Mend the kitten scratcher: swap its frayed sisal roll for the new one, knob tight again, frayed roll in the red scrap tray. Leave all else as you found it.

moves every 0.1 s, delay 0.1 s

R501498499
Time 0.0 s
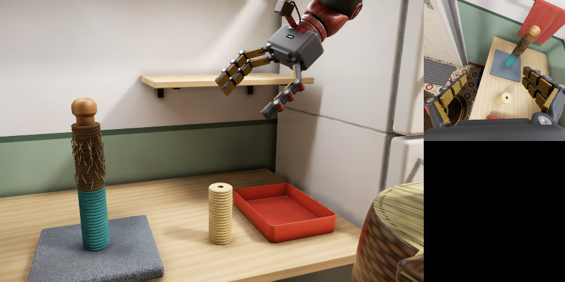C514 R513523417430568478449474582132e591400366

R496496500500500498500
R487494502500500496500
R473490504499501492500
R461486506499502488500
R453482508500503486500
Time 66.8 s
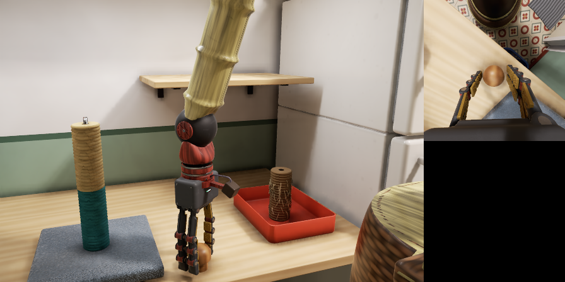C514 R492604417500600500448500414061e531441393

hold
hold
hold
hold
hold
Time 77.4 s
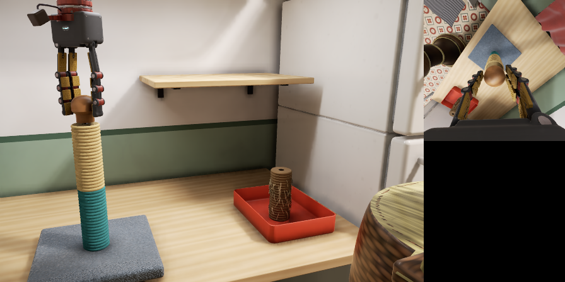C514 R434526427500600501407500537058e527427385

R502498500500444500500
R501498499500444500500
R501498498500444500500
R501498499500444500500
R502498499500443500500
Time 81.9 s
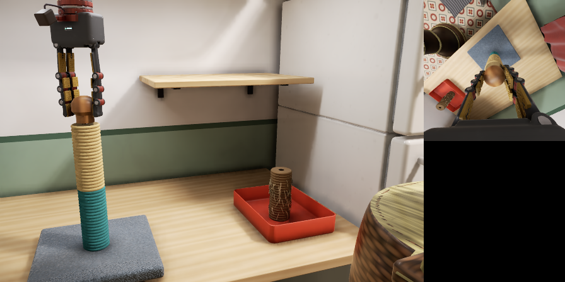C514 R434526428499600500408499538047e527427386

R501498499500556499500
R501498499500556499511
R502498499500557500500
R502498499500553500500
R502498500500534499500
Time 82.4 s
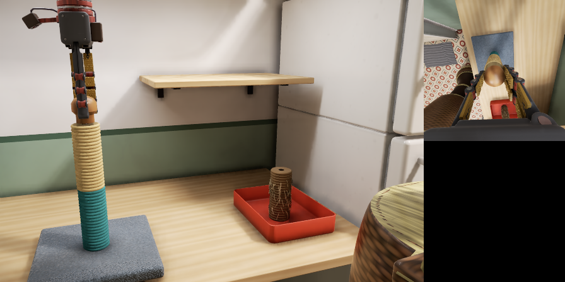C514 R434526428500600500485500599048e527427386

hold
hold
hold
hold
R502498499500500501500
hold
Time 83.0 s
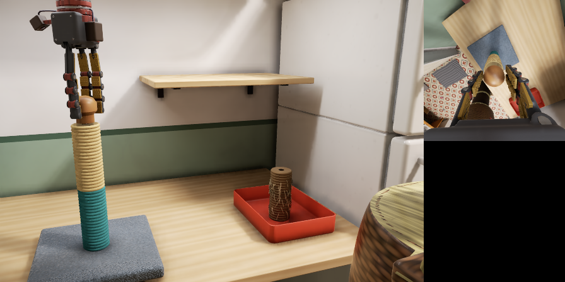C514 R434526428501600500515500599058e527428386

hold
R501498499500477500500
R501498499500454500500
R502498499500444500500
R502498499500444500500
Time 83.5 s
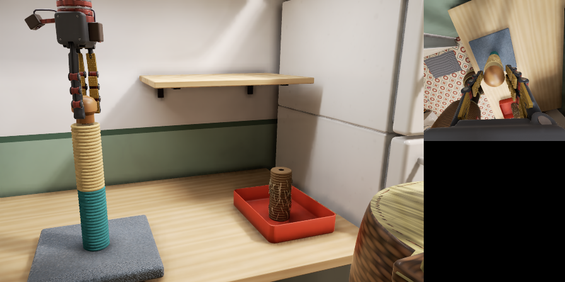C514 R434526428500600500483500599058e527427386

R502498499500444500500
R502498499500444500500
R502498499500444500500
R502498499499444500500
R502498499499443500500
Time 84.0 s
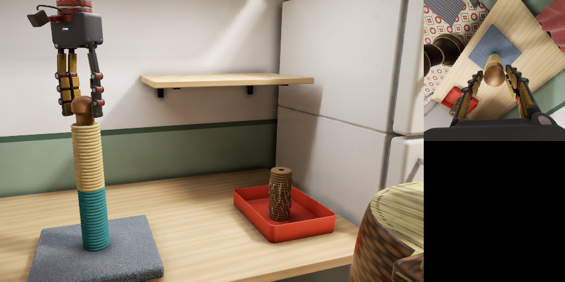C514 R434526428500600501407500538058e527427386

R502498500500443500500
R501498500500444500500
R501498499500444500500
R502498499500444500500
R502498499500444500500
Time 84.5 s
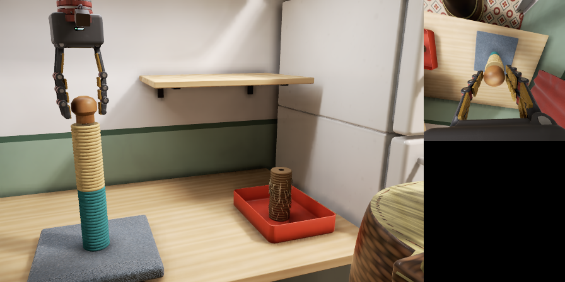C514 R434526428500600500420500440058e527427386

R502498499500444500500
R502498499500443500500
R502498499500443500500
R501498499500444500500
R501498499499444500500
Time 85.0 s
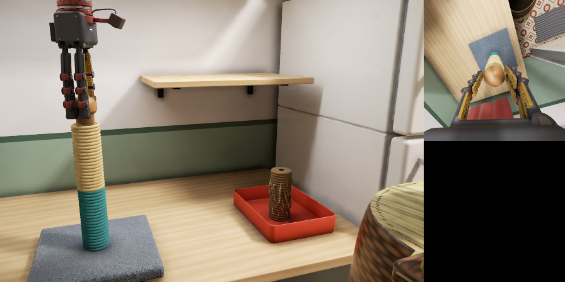C514 R434526427500600500510500401058e527427386

R502498500499444500500
R502498500500444500500
R502498499500444501500
R502498498500444501500
R502498499500444500500
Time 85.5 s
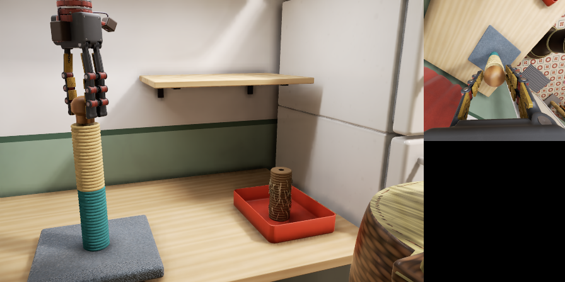C514 R434526428500600500590500457058e527427386

R501498499500443500500
R501498499500443500480
R502498500500444500500
R502498499500448500500
R502498499500468500500
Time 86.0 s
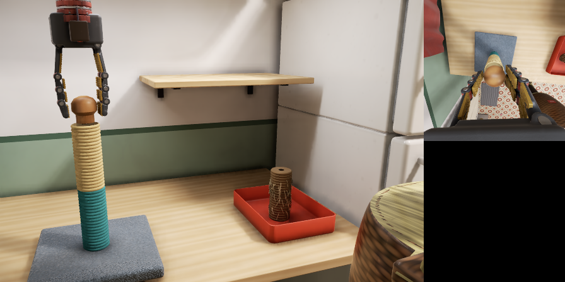C514 R434526428500600500584500555058e527427386

R502498499500494500500
R502498500500522500500
R502498500500542501500
R502498500500552501500
R502498499500555500500
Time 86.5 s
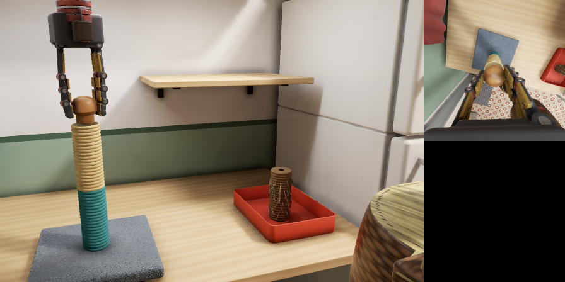C514 R434526427500600500585500552048e527427386

R502498499500556500500
R502498499500557500500
R502498499500557500500
R502498499500556500500
R502498499500556500500
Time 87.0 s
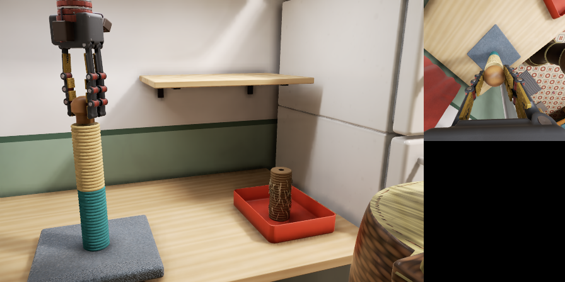C514 R434526427500600500589500455047e527427386

R502498499501557500500
R502498499501557500500
R502498499501556500500
R502498499501556500500
R502498499501556500500
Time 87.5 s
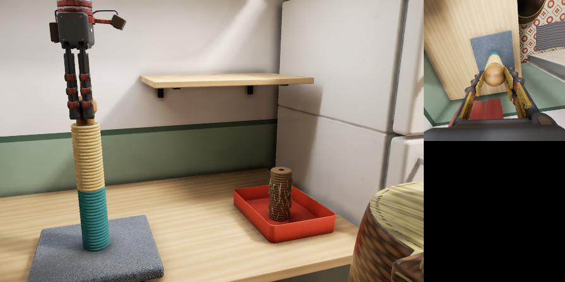C514 R434526428500600500508500400047e527427386

R502498499501556500500
R502498499501557500500
R502498499501557499500
R502498499501556499500
R502498499501556499500
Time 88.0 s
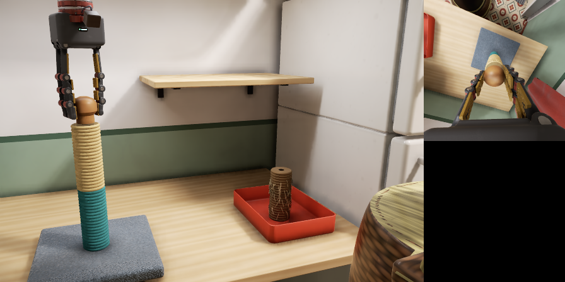C514 R434526428499600500419499441047e527427386

R502498499501556499500
R502498499501557499500
R502498499500557499500
R501498499500556499500
R501498499500556499500
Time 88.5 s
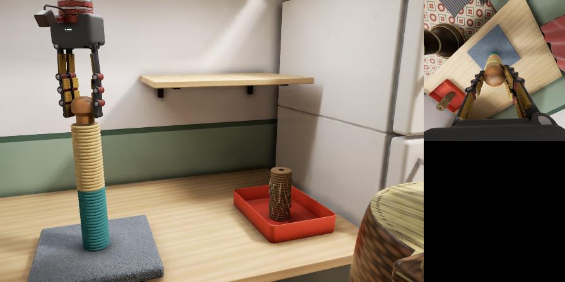C514 R434527428499600500408499539047e527427386

R501498499500556499500
R501498499500557500511
R501498499500557500500
R501498499500553500500
R501498499500533500500
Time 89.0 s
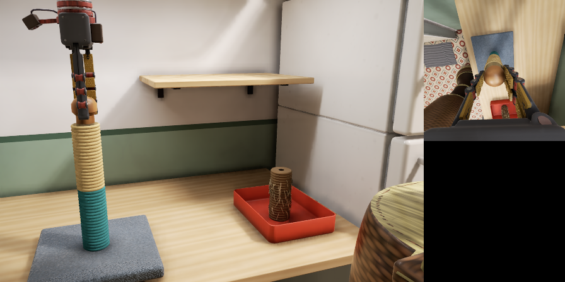C514 R434527428500600500485500599047e527427386

R502498499500513500500
hold
hold
hold
hold
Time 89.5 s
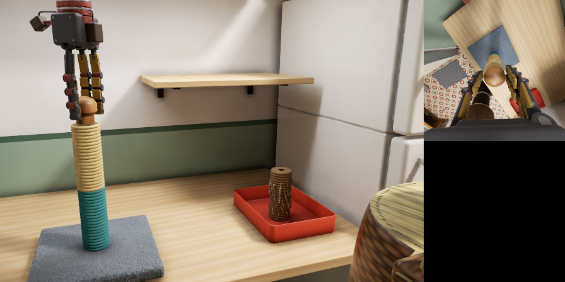C514 R434527427500600500515500599058e527427386

R501498500
hold
hold
R502498499500477500500
R502498499500454500500
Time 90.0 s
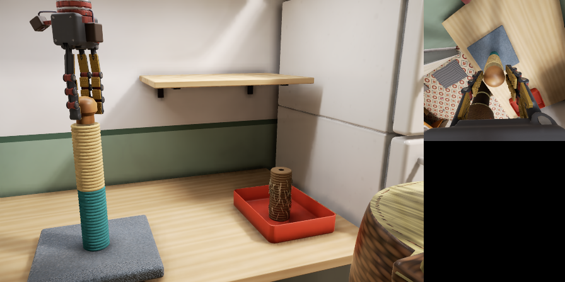C514 R434527428500600500513500599058e527428386

R502498499499444500500
R502498499499444500500
R502498499500444500500
R502498499500444500500
R502498499500443500500
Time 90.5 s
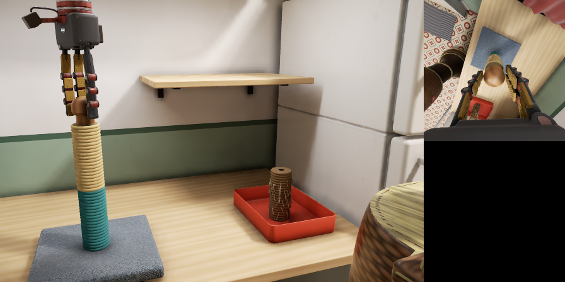C514 R434527428500600500423500564058e527428386

R501498500500443500500
R501498500500444500500
R502498499499444500500
R502498499499444500500
R502498500500444500500
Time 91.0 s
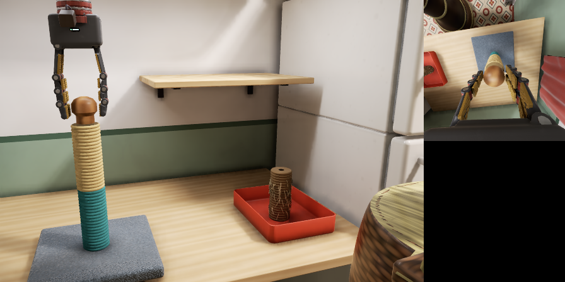C514 R434527427500600500406500467058e527427386

R501498499500444500500
R502498499500443500500
R502498499500443500500
R502498499500444500500
R501498499499444500500
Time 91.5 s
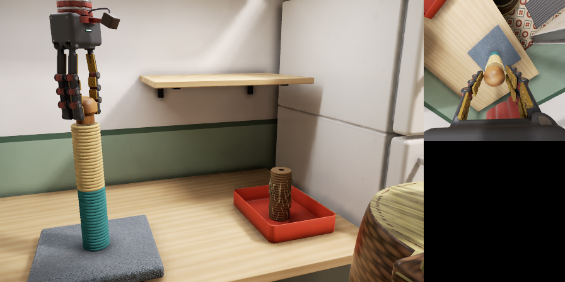C514 R434527428500600500479500402058e527427386

R501498499499444500500
R502498500500444500500
R502498499500444501500
R502498499500443501500
R502498499500443500500
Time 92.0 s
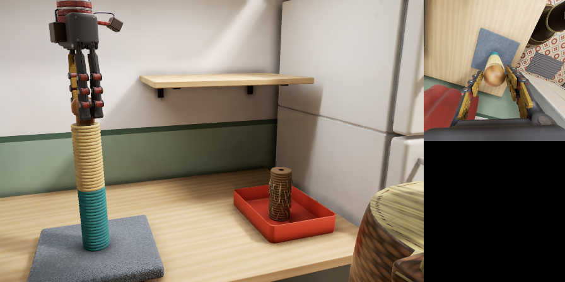C514 R434527428500600500573500431058e527427386

R502498499500444500500
R501498499500444500500
R502498500500444500500
R502498499500444500480
R502498499499444500500
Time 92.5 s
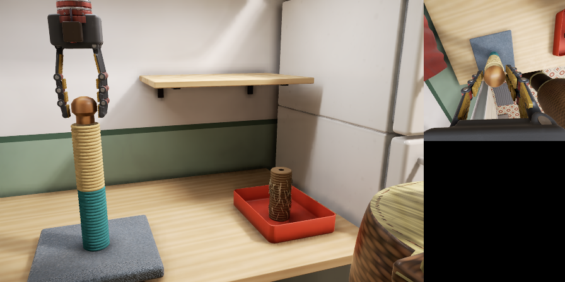C514 R434527428500600500596500527058e527428386

R502498499499447500500
R502498500500468500500
R501498499500494501500
R502498499500522501500
R502498499500542500500
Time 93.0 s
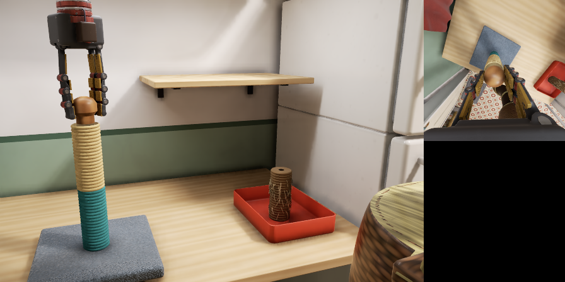C514 R434527428500600500569500572048e527428386

R502498499500552500500
R502498499500555500500
R502498499501556500500
R502498499501557500500
R501498499500557500500
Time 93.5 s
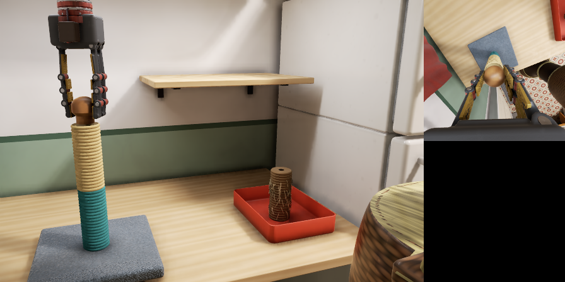C514 R434527428500600500599500485047e527427386

R501498499500556500500
R501498499500556500500
R501498499500556500500
R501498499500556500500
R501498499500557500500
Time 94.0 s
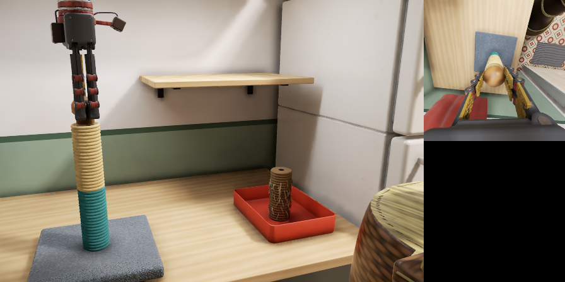C514 R434527428500600500539500408047e527428386

R501498499501557500500
R501498499501556500500
R501498499501556500500
R501498499501557500500
R501498499501557500500
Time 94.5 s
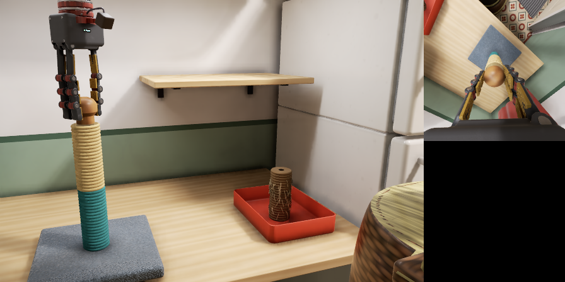C514 R434527428499600500441499419047e527427386

R501498499501556499500
R501498500501556499500
R501498500501556499500
R501498500501556499500
R501498500500557499500
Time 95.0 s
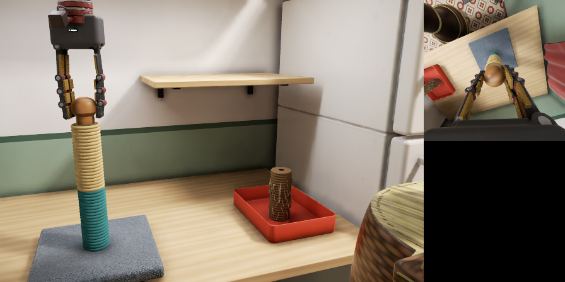C514 R434527427499600500400499508047e527427386

R501498500500557499500
R501498500500556499500
R501498500500556499500
R501498500500557499511
R501498500500557499500
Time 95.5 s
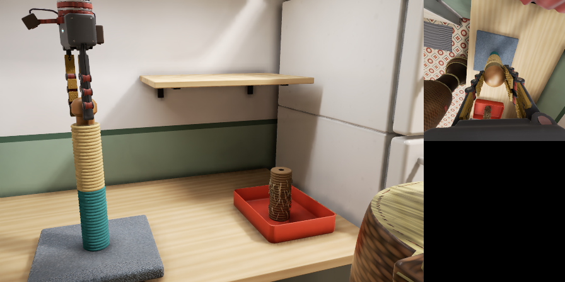C514 R434527427500600500456500590047e527428386

R502498500500552500500
R502498500500533500500
R503498499500513500500
hold
hold
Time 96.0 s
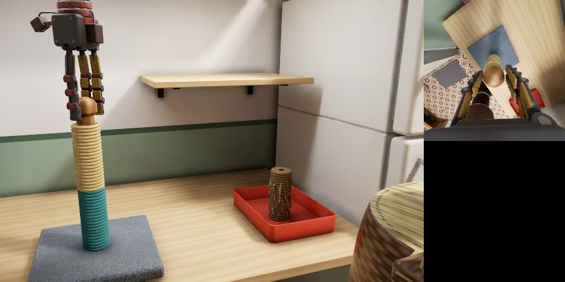C514 R434527428500600500515500599058e527428386

hold
R501498499
hold
hold
hold
R502498499500478500500
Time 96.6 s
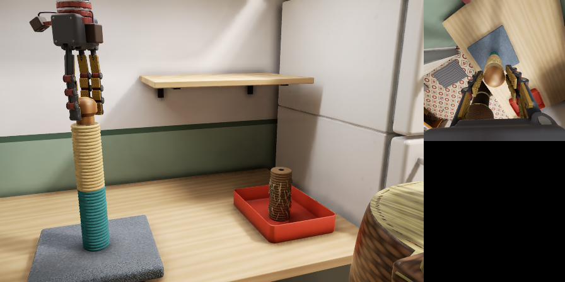C514 R434527428500600500515500599058e527428386

R502498499500456500500
R502498499500446500500
R502498500500445500500
R502498500499445500500
R502498500499445500500
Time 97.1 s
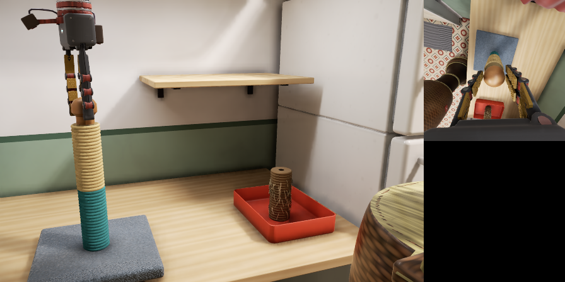C514 R434527428500600500439500579058e527428386

R502498499500445500500
R502498499500445500500
R501498498500445500500
R501498499500445500500
R502498499500445500500
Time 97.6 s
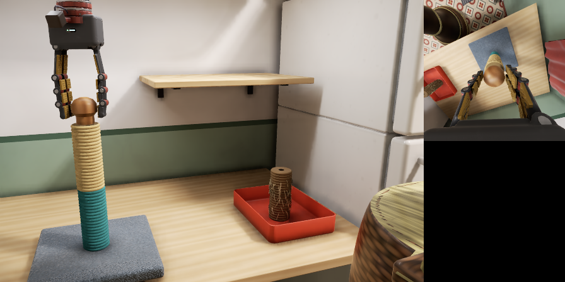C514 R434527427500600500400500491058e527428386

R502498500500445500500
R502498500500445500500
R502498500499445500500
R502498499499445500500
R501498499500445500500
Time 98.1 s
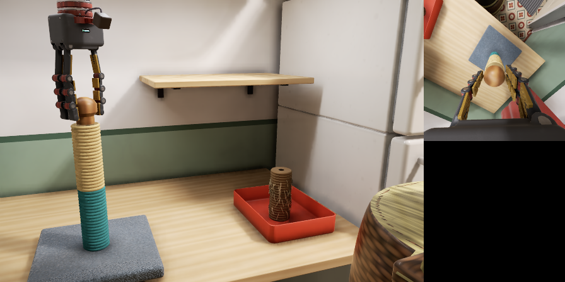C514 R434527428500600500454500411058e527428386

R501498499500445500500
R502498499500445500500
R502498499500445500500
R502498499500445501500
R502498499500445501500
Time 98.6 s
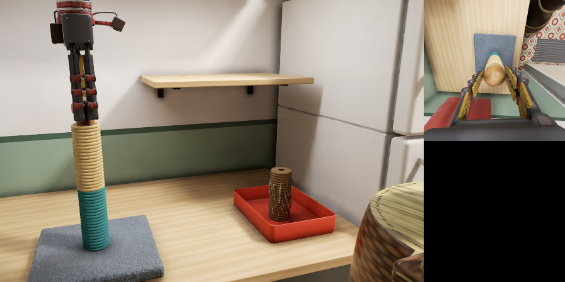C514 R434527428500600500550500413058e527428386

R502498499500445500480
R501498499500445500500
R501498499500449500500
R502498500500469500500
R502498499500494500500
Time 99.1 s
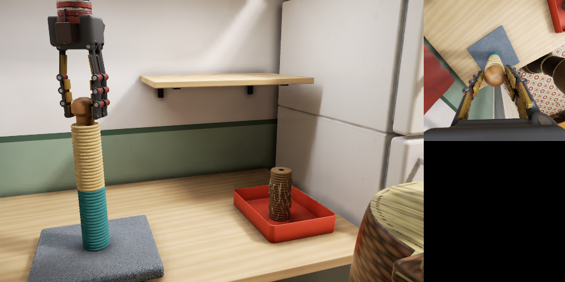C514 R434527428500600500599500490051e527428386

R501498499500520500500
R501498499500538500500
R501498499500548500500
R501498499500552500500
R501498499500552500500
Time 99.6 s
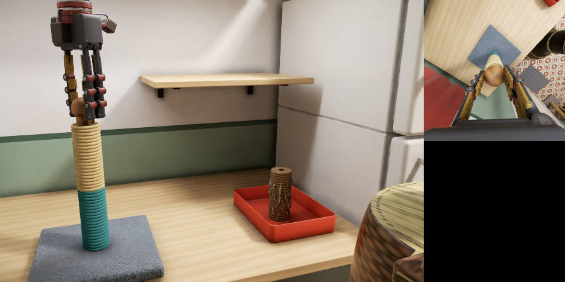C514 R434527428500600500581500441047e527428386

R501498499501552500500
R501498499501552500500
R501498499501552500500
R501498499501552500500
R501498499501552500500
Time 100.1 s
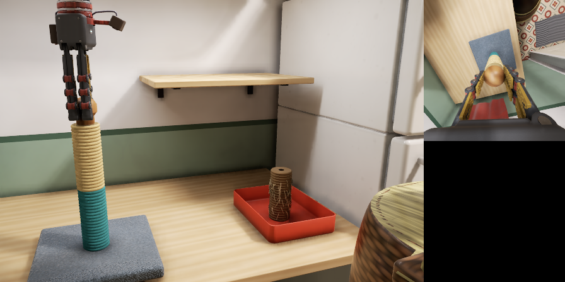C514 R434527428500600499499499400047e526428386

R501498499501552500500
R501498499501552500500
R501498499501552500500
R501498499501552500500
R501498499501552499500
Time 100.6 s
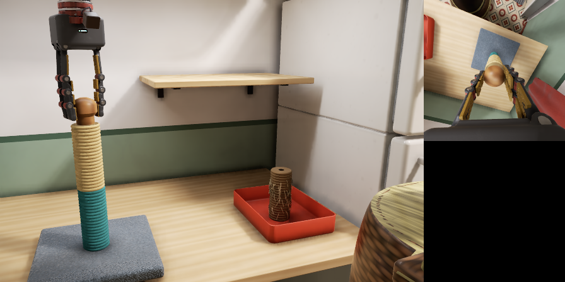C514 R434527428500600499418499442047e527428386

R501498499501552499500
R501498499501552499500
R501498499501552499500
R501498499501552499500
R501498499501550499500
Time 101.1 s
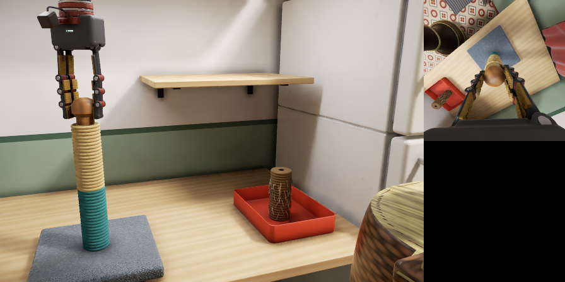C514 R434527428499600500405499532047e527427386

R501498499500542499500
R501498499500533499500
R501498499500529499500
R501498499500528500500
R501498499500528500500
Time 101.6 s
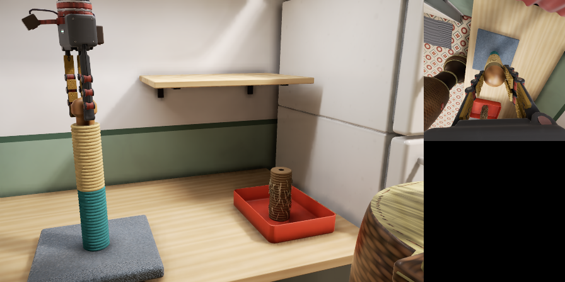C514 R434527428500600501446499584047e527428386

R501498499500526500500
R501498499500517500500
hold
hold
hold
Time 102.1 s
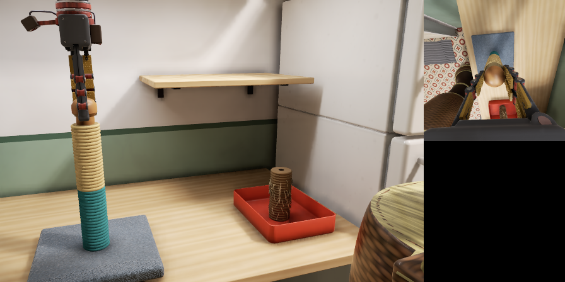C514 R434527427501600501472500596047e526428386

R502498500499502500515
hold
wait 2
R502498499
hold
R502492498500500501507
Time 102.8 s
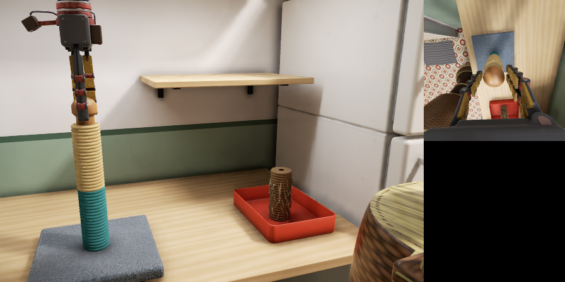C514 R434527428501600500473500596062e526428386

R502483499
R502468499501500501520
R503455499501500501500
R508453496503500505522
R516464493505500511500
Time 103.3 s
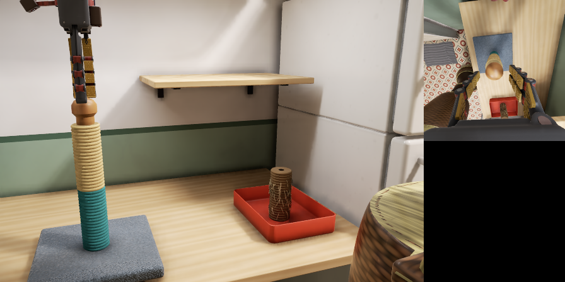C514 R434516427499600501473499596080e529424385

R522477489507500516511
R524485488509500518500
R523490489509500518505
R521493490508499517500
R520494491508499517505
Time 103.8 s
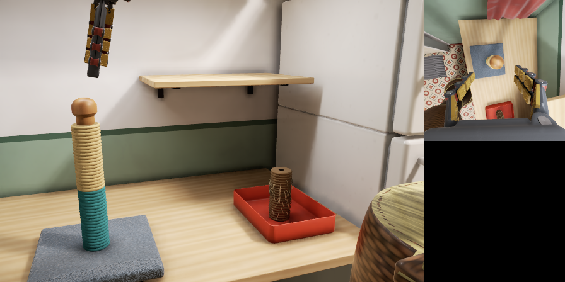C514 R444505423472595513476480595102e555408373

R521494490508500517500
R521493490507500515504
R518493491506500512500
R513495494504500509500
R507497496502500506500
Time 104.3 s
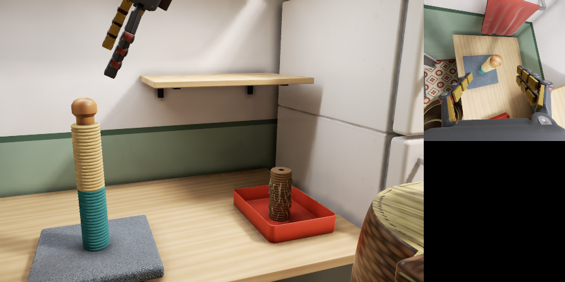C514 R454502419447581524484462591110e578402363

R504498498501500503500
hold
hold
hold
hold
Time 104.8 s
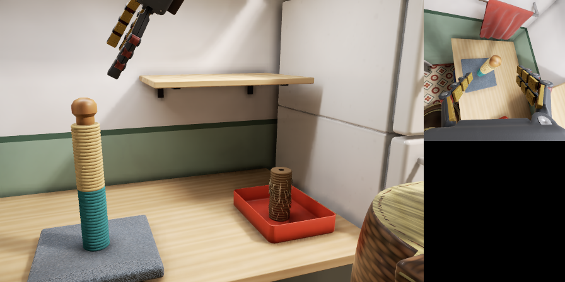C514 R455502418442577526486459590110e581402361

hold
hold
hold
hold
hold
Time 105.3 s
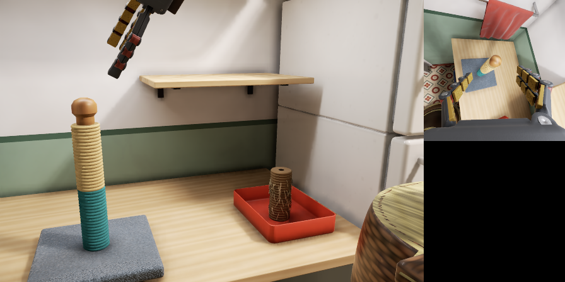C514 R455502418442577526486459590110e582402361

hold
